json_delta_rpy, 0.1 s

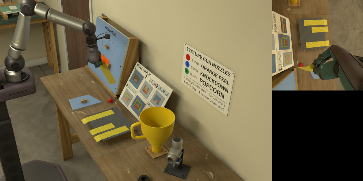R 514 -224 377, 48 41 -78, -46 -64 -62, 0, tips 15 40 124, 24 50 125, 5 53 125, -10 43 56, -22 42 51. Base. Camera -215 -1934 1334, 42 74 -53, 87 -49 1

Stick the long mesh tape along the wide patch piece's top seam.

{"arm": {"position": {"x": 5.0, "y": 26.7, "z": 4.5}, "rotation": {"roll": -1.8, "pitch": 1.9, "yaw": 4.5}}}
